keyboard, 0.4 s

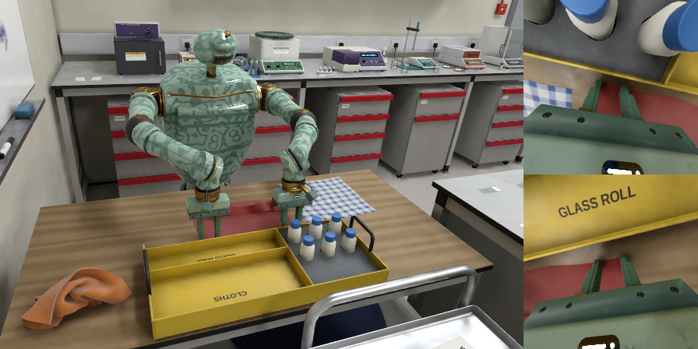R -117 648 900, 3 100 -8, -95 1 -32, 33. L 118 648 970, 3 100 -9, -94 0 -34, 33. Base. Camera 1462, 2 44 90, 100 -5 0

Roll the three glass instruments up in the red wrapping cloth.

R> d1 r1 w1 x5 L> a2 r1 s1 x5
